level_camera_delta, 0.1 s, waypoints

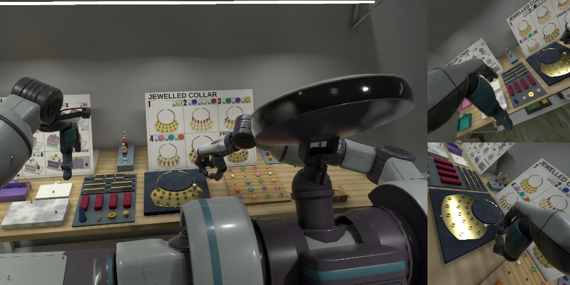R -2 743 1130, -5 100 4, -75 -7 66, 0, tips 24 44 134, 27 70 136, 9 56 79. L -380 544 901, 0 100 0, 18 0 -98, 119, tips 21 14 152, 30 -130 154, 6 -130 154. Base. Camera 795, 1 47 88, 100 -2 0

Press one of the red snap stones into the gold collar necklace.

R476501488501499500501t501504498i500497498m500500500 L501500500500500500500 B500500500
